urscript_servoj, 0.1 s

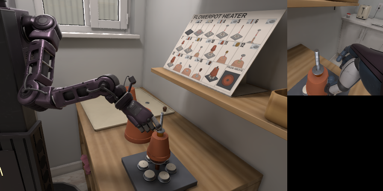R joints -46 -2 111 97 36 -61 58, -256 -570 1006, 28 -47 -84, -84 -54 3, 25, tips 14 13 90, 13 65 92, 6 36 61, -8 34 54, -18 33 48. Torso joints 777. Base. Camera -762 -467 1319, 92 -13 -37, -12 -99 5
servoj([-0.7985, -0.0271, 1.9428, 1.6975, 0.6237, -1.0595, 1.0195])
rq_move(176)
set_thumb([0.014, 0.013, 0.090])
set_index([0.013, 0.065, 0.092])
set_middle([0.006, 0.036, 0.061])
set_ring([-0.008, 0.034, 0.054])
set_little([-0.018, 0.033, 0.048])
set_torso([0.777])
set_base([0.000, 0.000, 0.0000])

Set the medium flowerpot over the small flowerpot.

servoj([-0.8022, -0.0339, 1.9457, 1.7024, 0.6335, -1.0623, 1.0159])
rq_move(177)
set_thumb([0.014, 0.014, 0.090])
set_middle([0.006, 0.037, 0.061])
set_ring([-0.008, 0.034, 0.055])
set_little([-0.018, 0.033, 0.049])
